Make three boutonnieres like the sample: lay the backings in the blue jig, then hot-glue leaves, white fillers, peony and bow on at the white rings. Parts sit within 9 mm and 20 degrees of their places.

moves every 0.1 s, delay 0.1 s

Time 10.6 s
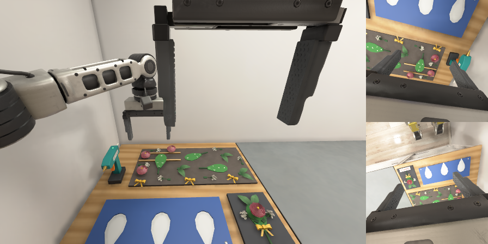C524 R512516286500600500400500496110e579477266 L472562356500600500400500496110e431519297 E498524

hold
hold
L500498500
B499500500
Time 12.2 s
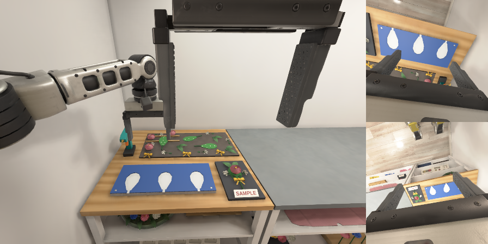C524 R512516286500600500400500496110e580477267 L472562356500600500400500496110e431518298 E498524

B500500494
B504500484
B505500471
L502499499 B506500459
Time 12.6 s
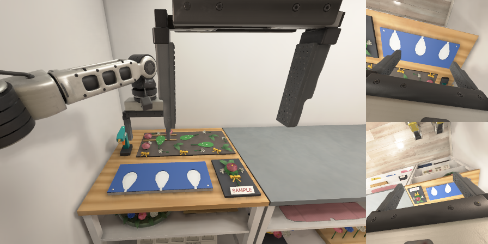C524 R512516286500600500400500496110e579477266 L472562356500600500400500496110e431518296 E498524

B507500448
R501500501 L501501501 B508499439
R501500500 B509499432
L501500500 B510499426
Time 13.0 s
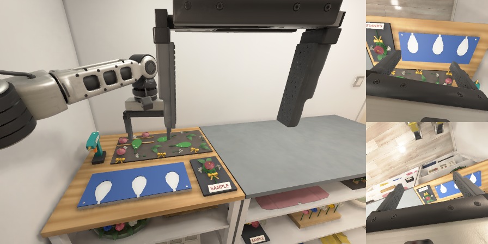C524 R512516286500600500400500496110e580477266 L472562356500600500400500496110e432518297 E498524

L501500500 B511499423
R500500500 B511499422
B511500423
B511500426
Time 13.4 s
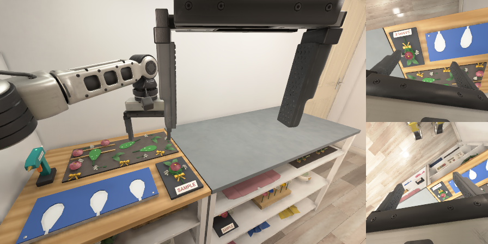C524 R512516286500600500400500496110e580477266 L472562356500600500400500496110e432518297 E498524

B510499431
B509499439
B507500448
L499499499 B506500458
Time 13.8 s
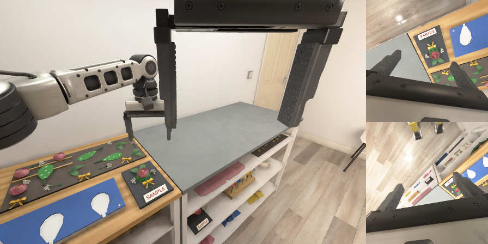C524 R512516286500600500400500496110e579477266 L472562356500600500400500496110e432518297 E498524

B504500470
R499500500 B503500483
L499500500 B503500494
L498500500 B512500500
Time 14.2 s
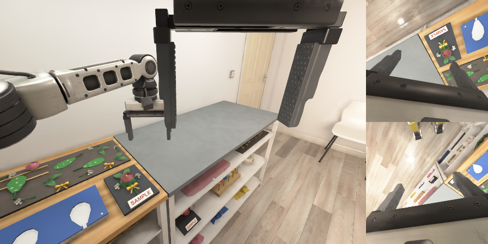C524 R512516286500600500400500496110e579477266 L472562356500600500400500496110e431518297 E498524

B527500501
B542500501
B553500500
B558500500
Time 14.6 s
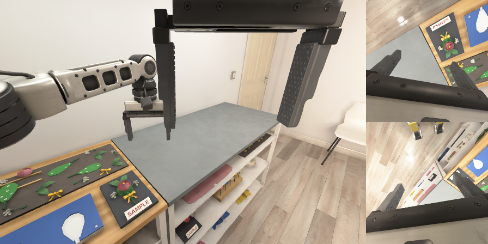C524 R512516286500600500400500496110e580477266 L472562356500600500400500496110e431518297 E498524

B556500500
B549500500
B537500500
B522500500
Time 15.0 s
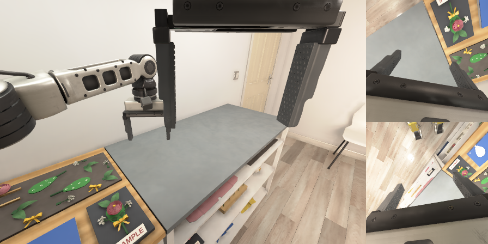C524 R512516286500600500400500496110e580477264 L472562356500600500400500496110e431518295 E498524

B508500503
B501500512
B502500528
L498500500 B505500544
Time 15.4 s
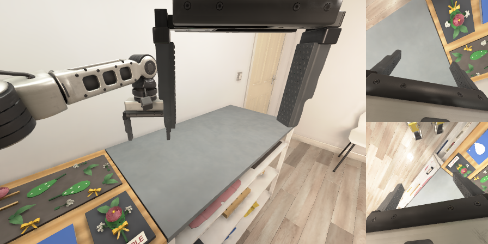C524 R512516286500600500400500496110e580477266 L472562356500600500400500496110e432519298 E498524

R498501502 B508500557
R498500501 B510501565
L499500499 B511501570
L499500500 B510501571
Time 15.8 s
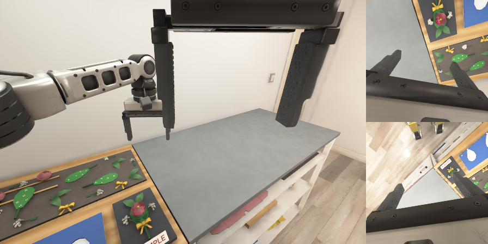C524 R512516286500600500400500496110e581477264 L472562356500600500400500496110e433518299 E498524

B509500567
B508500559
B507500547
R501500500 L501500500 B505500532
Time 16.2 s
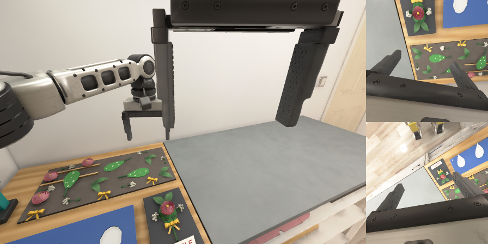C524 R512516286500600500400500496110e580477265 L471562356500600500400500496110e432518298 E498524

L501500500 B502500516
R502500499 L503500500
hold
hold
